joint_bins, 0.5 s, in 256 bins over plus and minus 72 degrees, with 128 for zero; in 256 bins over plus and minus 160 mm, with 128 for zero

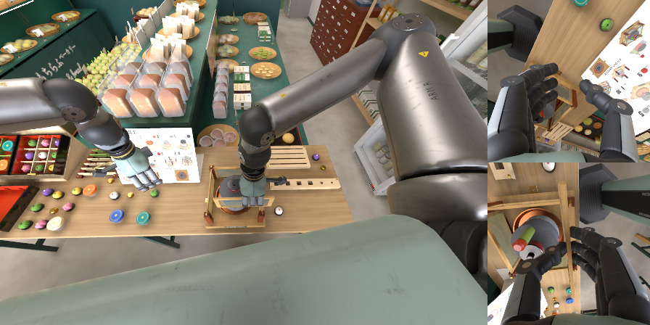R joints 103 23 -109 134 -70 4 28, 324 -79 271, -8 0 -100, -98 17 8, 0, tips 0 -9 144, 23 8 146, 0 8 147, -23 8 146. L joints 116 49 -121 122 -72 9 0, 447 252 307, -1 -1 -100, 94 34 -1, 31, tips 0 25 145, 23 -24 146, 0 -24 146, -23 -23 146. Torso joints 931. Base. Camera 125 -12 805, 54 -11 -83, -19 -98 0

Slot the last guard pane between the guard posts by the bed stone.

125 115 130 123 129 127 136 0 128 128 128 128 128 128 128 127 127 128 128 128 128 128 128 128 128 128 128 64 128 128 128 128 128 128 128 128 128 128 128 128 128 128 128 128
